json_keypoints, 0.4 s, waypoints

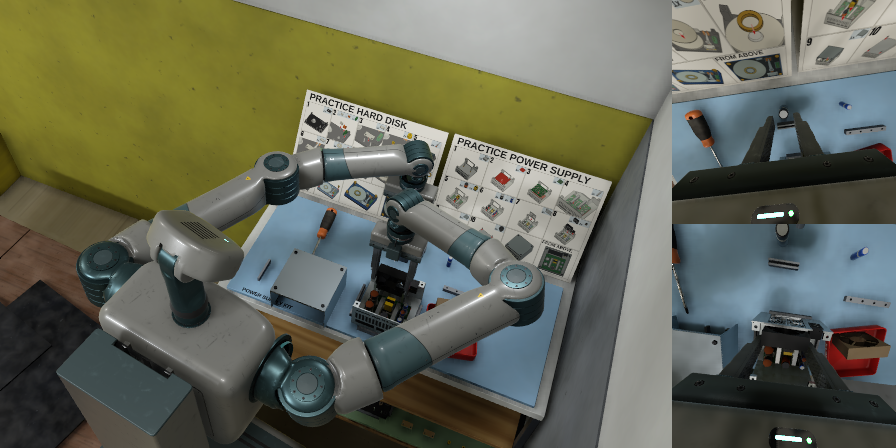R 543 -191 109, -8 -1 -100, 13 -99 0, 77. L 717 -139 105, 0 0 -100, 14 -99 0, 36. Base. Camera -365 -507 1496, 55 29 -78, 51 -86 4
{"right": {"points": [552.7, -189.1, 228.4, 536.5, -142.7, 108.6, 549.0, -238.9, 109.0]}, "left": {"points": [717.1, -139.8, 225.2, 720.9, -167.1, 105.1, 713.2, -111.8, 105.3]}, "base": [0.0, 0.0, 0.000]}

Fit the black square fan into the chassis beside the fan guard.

{"right": {"points": [553.2, -190.6, 216.8, 537.1, -147.5, 97.3, 548.6, -235.8, 97.1]}, "left": {"points": [717.4, -140.5, 224.5, 720.5, -167.7, 104.4, 713.0, -112.5, 104.6]}}
